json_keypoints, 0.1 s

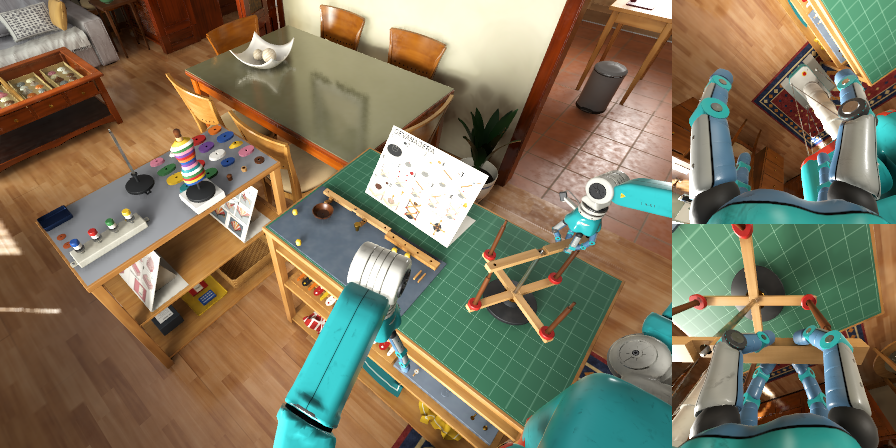R 229 -680 282, -1 3 -100, -97 -25 0, 31, tips 0 -22 122, 23 0 122, 0 22 123, -22 0 123. L 419 -14 493, 0 0 -100, -1 -100 0, 126, tips 0 73 123, 73 0 123, 0 -73 123, -73 0 123. Base. Camera 267 229 1133, 45 -48 -76, -74 -67 -2
{"right": {"points": [229.9, -683.5, 402.0, 253.1, -674.0, 282.0, 204.2, -686.6, 282.1], "thumb": [0.0, -22.2, 122.5], "index": [22.6, 0.0, 122.0], "middle": [0.0, 21.8, 122.8], "ring": [-21.7, 0.0, 122.7]}, "left": {"points": [418.3, -13.3, 612.9, 418.1, -86.6, 493.0, 419.0, 59.5, 492.7], "thumb": [0.0, 72.7, 123.1], "index": [72.8, 0.0, 123.1], "middle": [0.0, -72.8, 123.1], "ring": [-72.7, 0.0, 123.1]}, "base": [0.0, 0.0, 0.000]}

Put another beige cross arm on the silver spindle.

{"right": {"points": [229.4, -684.0, 392.8, 245.7, -676.2, 272.9, 211.1, -685.0, 272.9], "thumb": [0.0, -0.4, 111.0], "index": [-6.4, -2.0, 104.0], "middle": [-1.0, -8.2, 104.8], "ring": [8.3, -2.0, 103.7]}, "left": {"ring": [-72.8, 0.0, 123.1]}}
